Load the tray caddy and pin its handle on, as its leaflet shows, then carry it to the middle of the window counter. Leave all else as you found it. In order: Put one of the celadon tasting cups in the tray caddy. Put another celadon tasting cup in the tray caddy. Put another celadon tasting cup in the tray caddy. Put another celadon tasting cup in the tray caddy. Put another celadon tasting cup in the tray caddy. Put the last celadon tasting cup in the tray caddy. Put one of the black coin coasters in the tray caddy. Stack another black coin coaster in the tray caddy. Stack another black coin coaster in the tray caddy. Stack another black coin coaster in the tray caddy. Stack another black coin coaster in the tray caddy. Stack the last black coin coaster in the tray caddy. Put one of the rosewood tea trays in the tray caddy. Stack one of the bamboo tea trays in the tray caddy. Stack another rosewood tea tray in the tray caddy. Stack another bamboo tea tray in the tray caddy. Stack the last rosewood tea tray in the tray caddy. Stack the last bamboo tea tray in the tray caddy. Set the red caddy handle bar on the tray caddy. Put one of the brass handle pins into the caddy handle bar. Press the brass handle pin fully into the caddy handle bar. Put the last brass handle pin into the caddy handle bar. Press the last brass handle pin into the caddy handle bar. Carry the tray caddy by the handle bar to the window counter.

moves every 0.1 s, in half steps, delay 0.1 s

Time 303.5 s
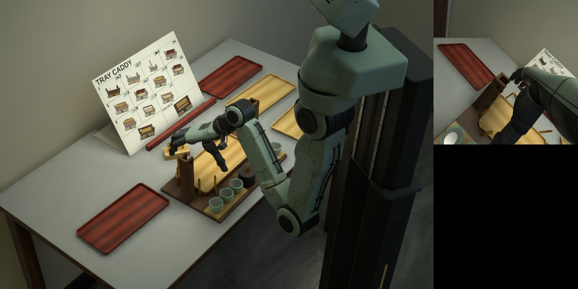C541 R483842623497600502407496537115t519466635i527645636m505646637r483647632e559843569

R451476386498478500500
R451476386496478500500
R453476386496478500500
R451474388498476500500
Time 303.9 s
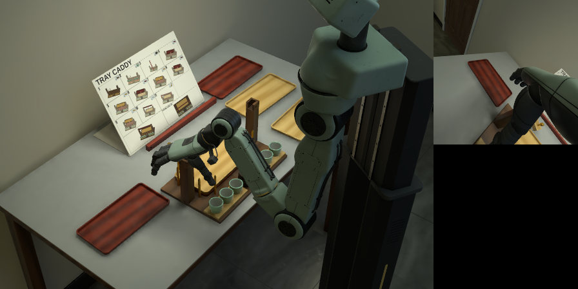C541 R472837598498600501402497522115t519466635i527645636m505646637r483647632e556843568

R451474388498476500500
R451476386498478500500
R451476386498478500500
R453474386496478500500
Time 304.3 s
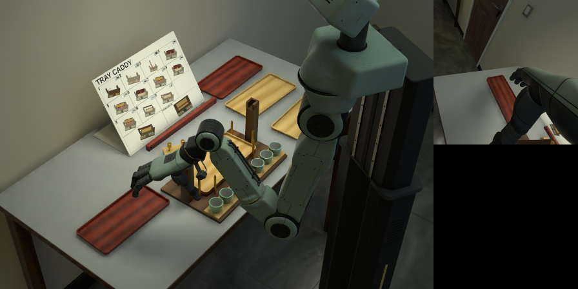C541 R461832573498600502400498505115t519466635i527645636m505646637r483647632e546842566

R453474386496478500500
R451476386498478500500
R451476386498478500500
R451474386498476500500
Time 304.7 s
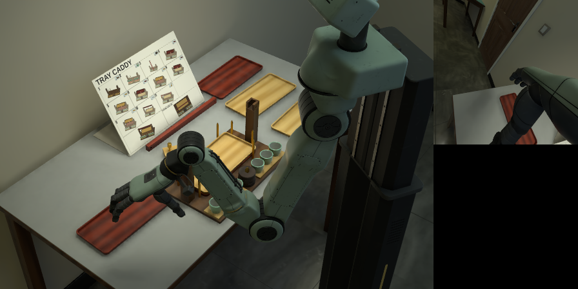C541 R451826548499600501401499488115t519466635i527645636m505646637r483647632e532838560

R451474386498476500500
R453476388498478500500
R453476390498480500500
R459478404498482500500
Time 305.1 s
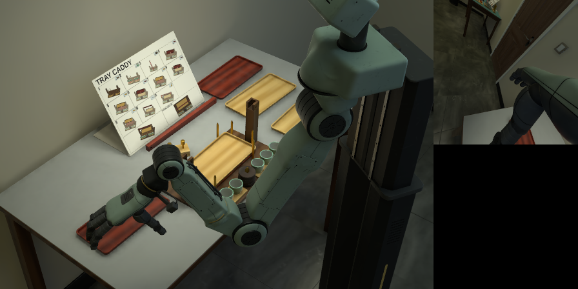C541 R440821523500600501404501472115t519466635i527645636m505646637r483647632e518831549

R470484428498486500500
R482490456498492502500
R492494482498496502500
hold
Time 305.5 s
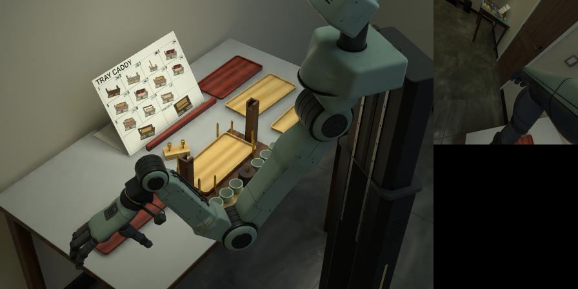C541 R436818512500600501406501465115t519466635i527645636m505646637r483647632e514827544

hold
hold
R500500498 B500500498
B499500495
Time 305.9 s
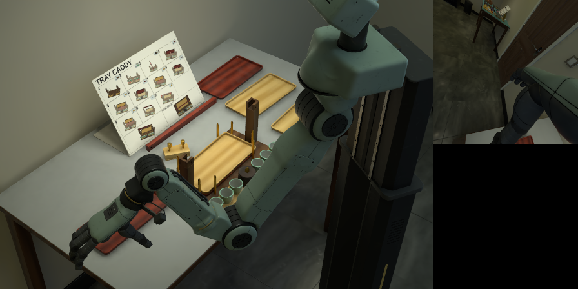C541 R436818512500600500406500465115t519466635i527645636m505646637r483647632e514827545

B498500490
B497500484
B496500479
R500500502 B495500474
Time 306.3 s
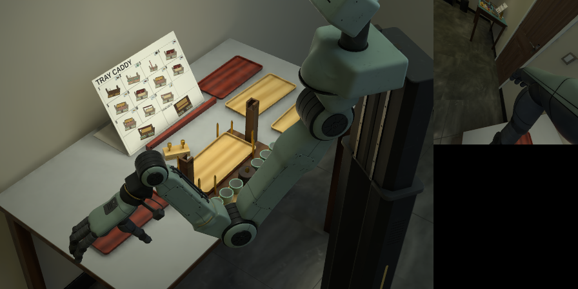C541 R434818519500600500405500469115t519466635i527645636m505646637r483647632e514827548

R500500502 B494500469
B493500465
B492500461
B491500456
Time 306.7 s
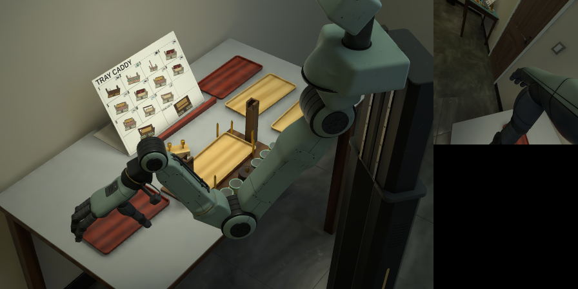C541 R433818537500600500402500479115t519466635i527645636m505646637r483647632e515827557

R500500502 B491500451
B490501448
B489501445
B489501442
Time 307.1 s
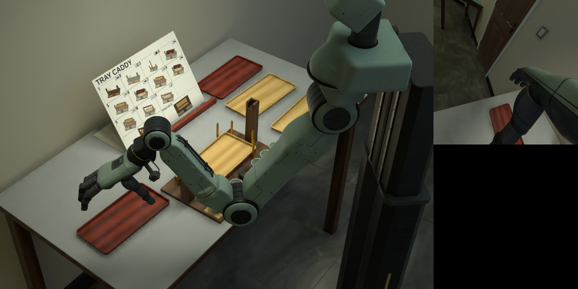C541 R434818564500600500400500495115t519466635i527645636m505646637r483647632e518827570

B488501439
B487501437
B487501436
B487501434
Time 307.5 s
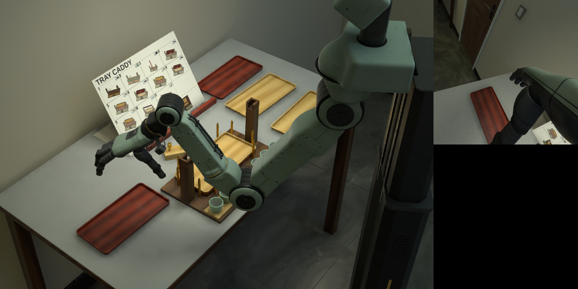C541 R441818595500600500401500515115t519466635i527645636m505646637r483647632e525827584

B487501432
B487501432
B487501432
B487501432
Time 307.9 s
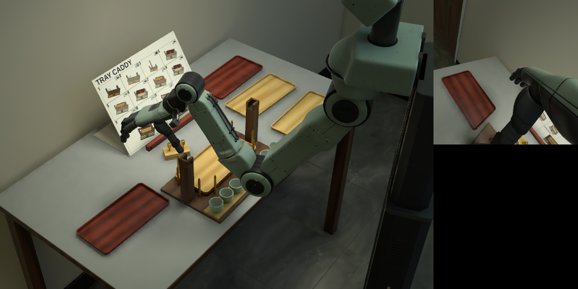C541 R455818627500600500407500536115t519466635i527645636m505646637r483647632e535827599

B487501433
B487501434
B487501435
B487501437
